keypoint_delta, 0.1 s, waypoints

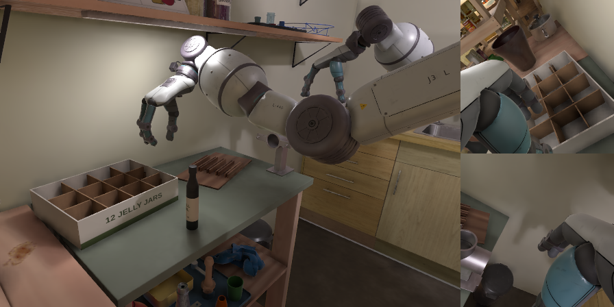R 325 135 1008, 0 100 0, -66 0 75, 119, tips 21 -14 152, 30 130 154, 6 130 155. L -181 238 770, -4 100 -6, 58 8 81, 50, tips 21 -23 153, 30 -93 155, 6 -93 155. Base. Camera 408, 2 34 94, 100 -5 0

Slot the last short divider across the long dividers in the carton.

done
